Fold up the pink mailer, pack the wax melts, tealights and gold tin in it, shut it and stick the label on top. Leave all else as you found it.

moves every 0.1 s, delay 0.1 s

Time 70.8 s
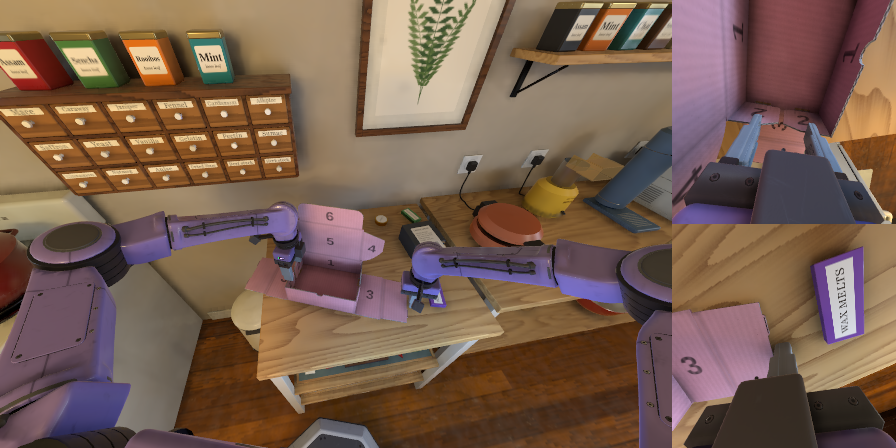C543 R559664332504600499598496478000e602559284 L467647353500600501478501403061e403569304

hold
R495497503
R496491502
R494482503501500502500
R489474503501500503500
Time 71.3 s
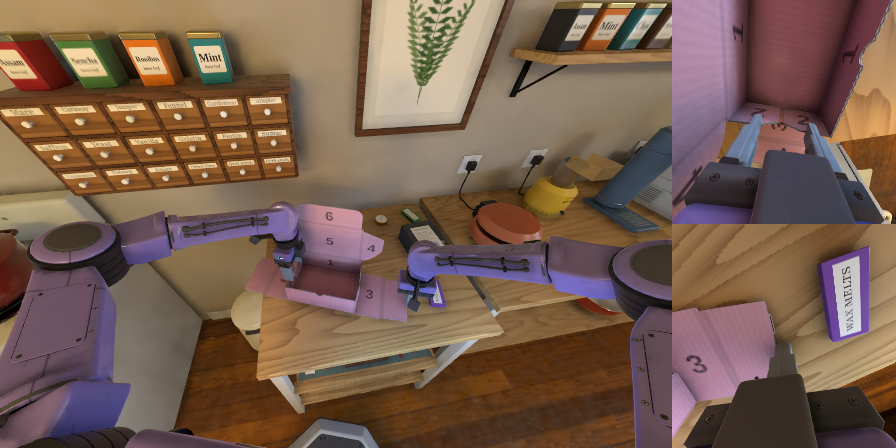C543 R557661333504600499598496478000e601558284 L467647353500600501478501403061e402569304

R482470505502500507500e507490492
R473470506502499510500e508494492
R467476508503500515500
R463483509504500519500 L499510500
R463493509505500524500
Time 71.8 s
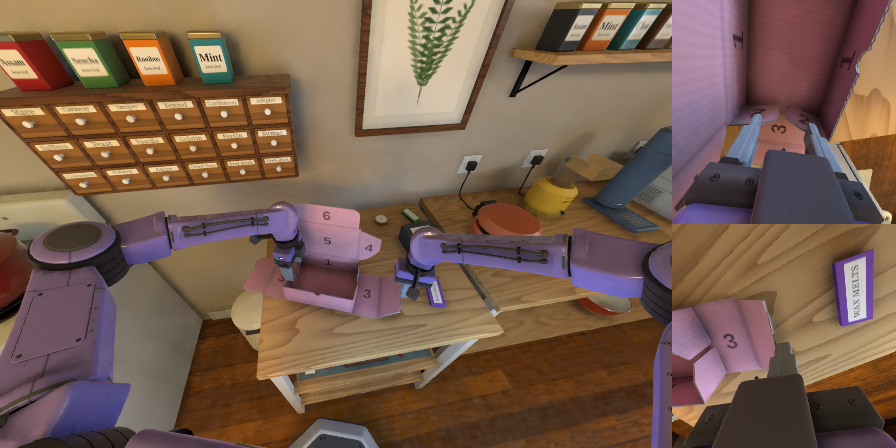C543 R548649335489599503597512478000e604555281 L467647353500600501478501402062e402569305

R464504509505499528500
R474512507506500528500
R489521504506500527500e530545481
R502528501505500524500
R512532499504500521500 L500509501
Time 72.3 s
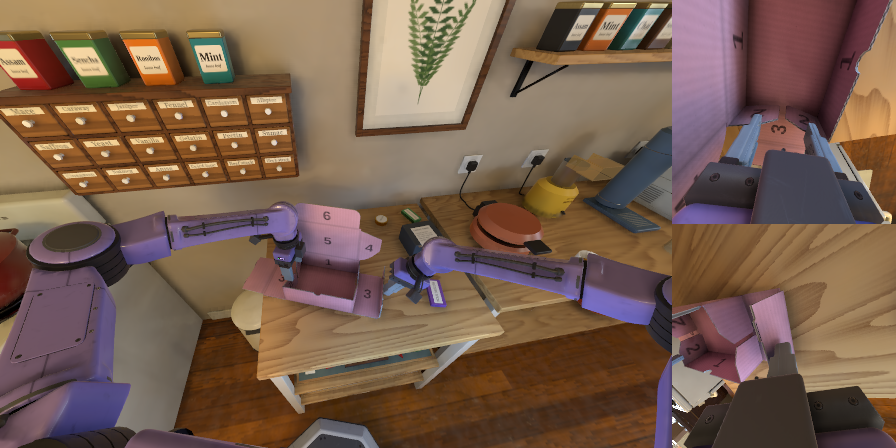C543 R539654337451587510585550481000e615570275 L467646353500600501478501403061e402569304

R511520499504500517500
R504499500503501512500
R491479503503500510510
R479470506502500510509
R471473508502500510520
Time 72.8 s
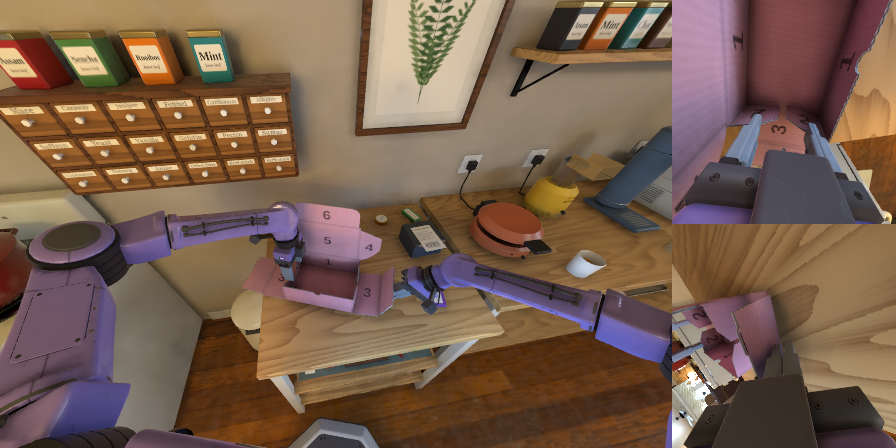C543 R539653337435574514573567484009e621578268 L467646353500600501478501403062e403569304

R465478509502500510500
R462484510501500508536e490506512 L499509501
R462487510501500506500
R464492510500500501513
R468497509499500496500
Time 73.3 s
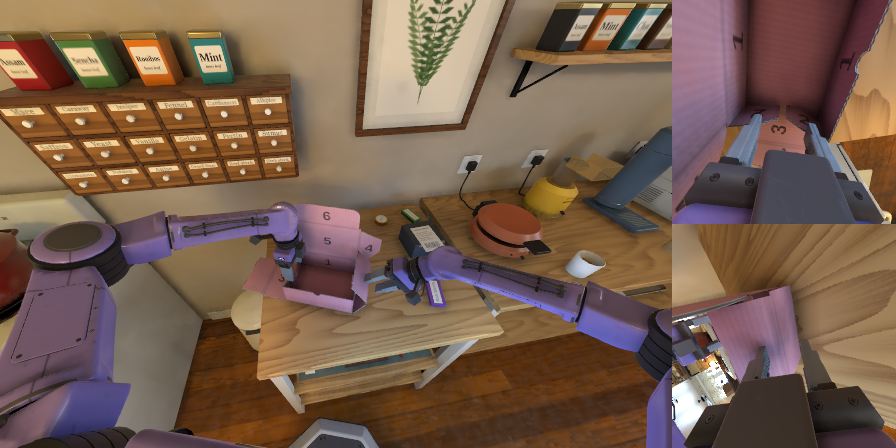C543 R525646340427566516565575486057e617579272 L467647352500600501478501402061e403569304

R471505508499500487500
R475512508500500477500
R482518507504502467500e439440536
R491523507508504460500
R500524506513506458497
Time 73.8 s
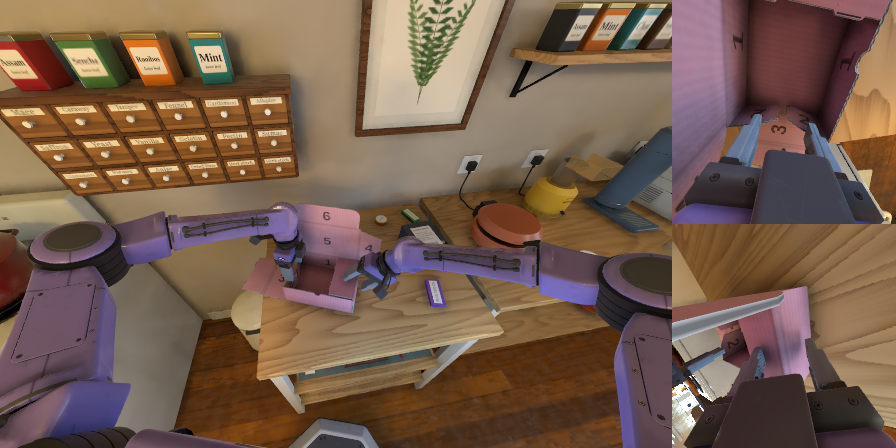C543 R513650343454587519586549486058e595560288 L467647353500600501478501402061e402569304

R506522506516507460500e390436509
R510518507518509464490e391455498
R512515506518510468500e409479494
R512511506517509475488e438497496
R512508504513507482500e469508500
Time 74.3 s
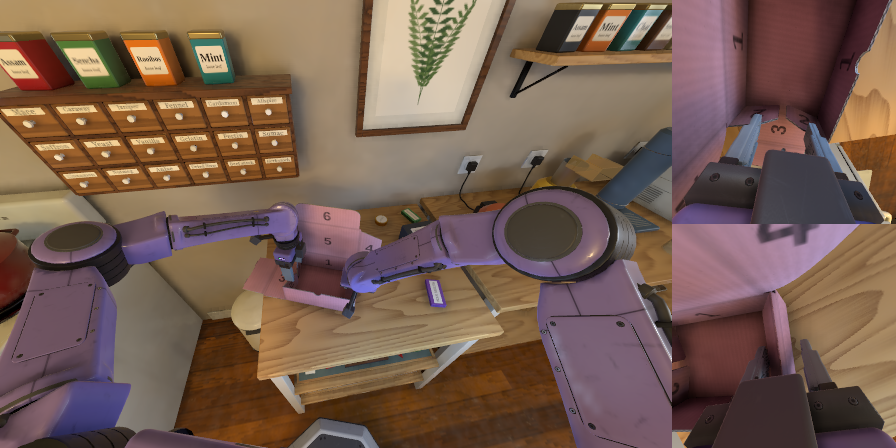C543 R516657345502591542598506481035e559542290 L468647353500600501478501402061e403569304

R512508503508505489485e491512504
R510511502e503514507 L499509501
R507511502501501497490e504511506
R505509502499501499487e504507504
Re500506503
